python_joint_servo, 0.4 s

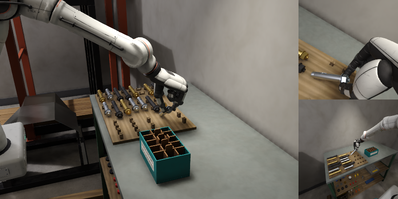R joints 16 23 97 25 31 -41, 735 -103 92, 4 14 -99, 100 -8 2, 8, tips 22 46 176, 22 86 178, 10 64 89, -14 60 80, -31 59 73. Torso joints 497. Base. Camera 284 -982 553, 35 85 -40, 92 -39 -3
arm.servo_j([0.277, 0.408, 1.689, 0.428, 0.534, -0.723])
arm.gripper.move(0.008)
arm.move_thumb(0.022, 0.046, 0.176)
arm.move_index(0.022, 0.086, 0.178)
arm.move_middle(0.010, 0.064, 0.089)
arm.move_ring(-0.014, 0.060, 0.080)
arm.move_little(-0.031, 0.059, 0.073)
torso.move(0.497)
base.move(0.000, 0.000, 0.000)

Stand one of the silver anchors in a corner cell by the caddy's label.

arm.servo_j([0.167, 0.345, 1.677, 0.219, 0.560, -0.462])
arm.gripper.move(0.000)
arm.move_thumb(0.022, 0.060, 0.172)
arm.move_index(0.024, 0.072, 0.174)
arm.move_ring(-0.015, 0.060, 0.080)
arm.move_little(-0.030, 0.059, 0.073)
